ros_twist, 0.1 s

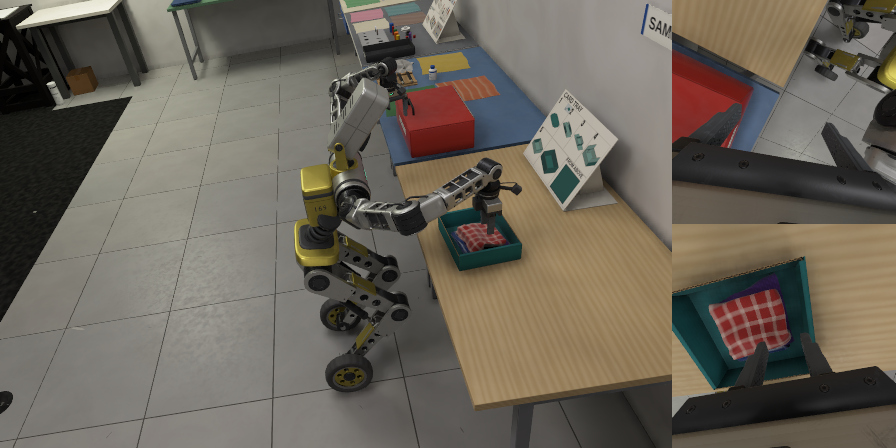R 454 -342 927, 0 0 -100, 5 -100 0, 45. L 269 307 1041, 0 0 -100, -97 -23 0, 110. Base. Camera 10 -1656 2006, -2 80 -59, 98 -9 -15

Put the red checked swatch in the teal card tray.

right_twist: {linear: {x: -0.002, y: 0.008, z: 0.053}, angular: {x: 0.00, y: 0.00, z: 0.00}}
right_gripper: {position: 0.045}
left_twist: {linear: {x: 0.000, y: 0.000, z: 0.000}, angular: {x: 0.00, y: 0.00, z: 0.00}}
left_gripper: {position: 0.110}
cmd_vel: {linear: {x: 0.000, y: 0.000}, angular: {z: 0.00}}
